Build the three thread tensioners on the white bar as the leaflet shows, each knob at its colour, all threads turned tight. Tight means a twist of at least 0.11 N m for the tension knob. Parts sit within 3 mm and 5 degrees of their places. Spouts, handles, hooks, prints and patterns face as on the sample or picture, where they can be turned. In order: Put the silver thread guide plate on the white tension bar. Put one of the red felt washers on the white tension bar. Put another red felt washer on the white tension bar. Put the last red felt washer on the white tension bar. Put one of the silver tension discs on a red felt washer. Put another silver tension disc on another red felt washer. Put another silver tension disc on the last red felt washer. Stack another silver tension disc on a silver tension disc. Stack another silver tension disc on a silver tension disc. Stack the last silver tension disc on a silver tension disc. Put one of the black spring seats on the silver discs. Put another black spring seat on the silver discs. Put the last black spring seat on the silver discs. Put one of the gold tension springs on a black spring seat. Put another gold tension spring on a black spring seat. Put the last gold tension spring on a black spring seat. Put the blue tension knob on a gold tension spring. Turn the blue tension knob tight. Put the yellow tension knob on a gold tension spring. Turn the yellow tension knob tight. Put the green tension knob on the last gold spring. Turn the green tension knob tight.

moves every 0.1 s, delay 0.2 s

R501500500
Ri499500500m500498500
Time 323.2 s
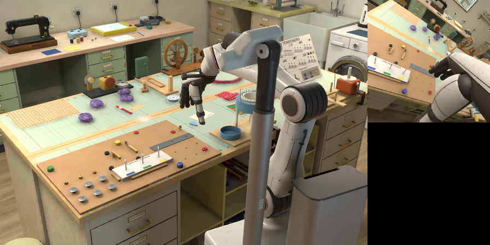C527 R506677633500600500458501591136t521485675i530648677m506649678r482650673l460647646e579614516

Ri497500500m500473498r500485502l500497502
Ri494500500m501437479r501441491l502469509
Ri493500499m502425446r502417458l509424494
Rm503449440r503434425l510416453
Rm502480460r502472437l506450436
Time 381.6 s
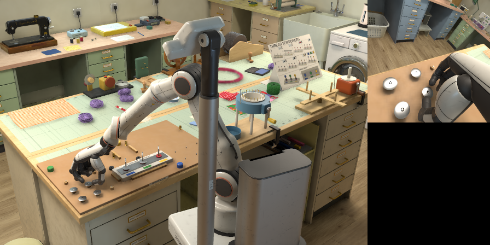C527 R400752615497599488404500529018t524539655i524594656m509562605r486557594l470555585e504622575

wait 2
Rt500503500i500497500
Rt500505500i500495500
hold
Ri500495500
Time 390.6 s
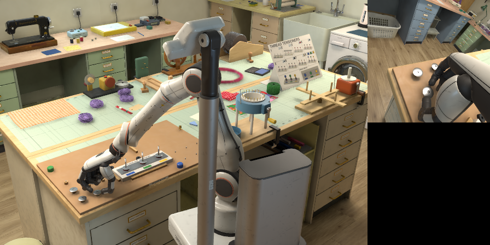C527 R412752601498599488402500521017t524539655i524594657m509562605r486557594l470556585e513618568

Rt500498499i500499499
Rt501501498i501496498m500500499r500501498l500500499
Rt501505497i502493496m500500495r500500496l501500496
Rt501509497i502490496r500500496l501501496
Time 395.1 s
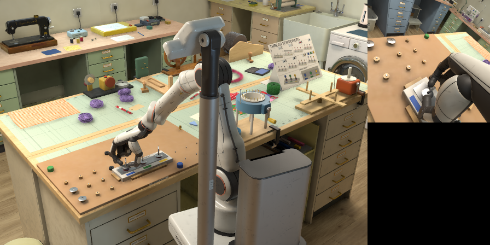C527 R436745639496599489407500537012t525543655i526588657m509564589r485561579l469560572e522617574

R480475485499498500500t500499500m500500508r500499507l501498505
R469486478499496500500t500501500m500500508r500499503l502497505
R462496474500496500500m500499507r500500503l501498504
R458504470500496500500m500499506l501498504
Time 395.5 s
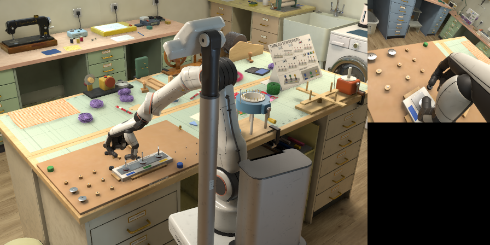C527 R431733635496599488407500536018t525539655i525594657m509563597r486559587l469557578e525615569

R458506469500495501500r500500503
R458508469500495501500r500500503l500500502
R458510470500496501500r500500503l500501502
R459512471500496502500
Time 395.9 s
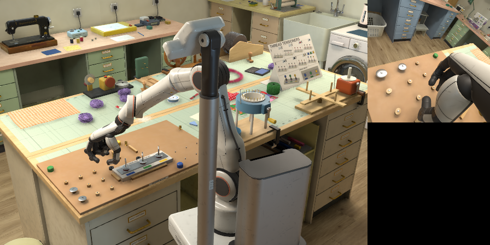C527 R416733625498599488405501530017t525539655i525594657m509562605r486558589l470554582e518617570

R461514472500496502500r500499502
R468517477499497502500
R476519482499498502500
R486518489500499501500
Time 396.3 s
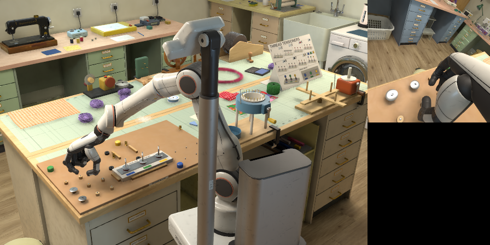C527 R395739610499599488403501523017t525539655i525594657m509562605r486558593l469555584e507620571

R494512496
R500506499
hold
R501499500500500501500
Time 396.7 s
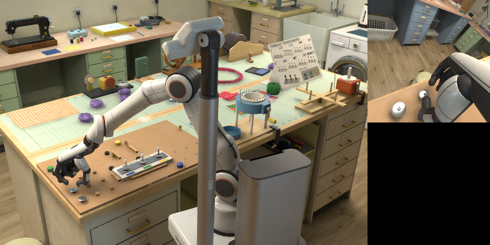C527 R387747605499599488402501521017t525539655i525594657m509562605r486557594l470555584e499624573

hold
hold
R501502500
R502505500
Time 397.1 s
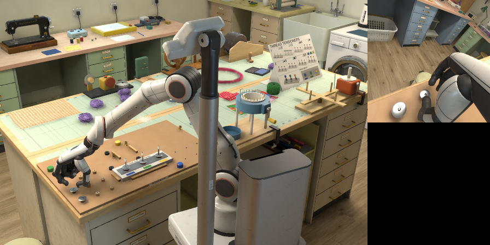C527 R387747605498599488402500521017t525539655i525594657m509562605r486557594l470555584e499624573

R502509500
R501510500
R501508499
R501503499
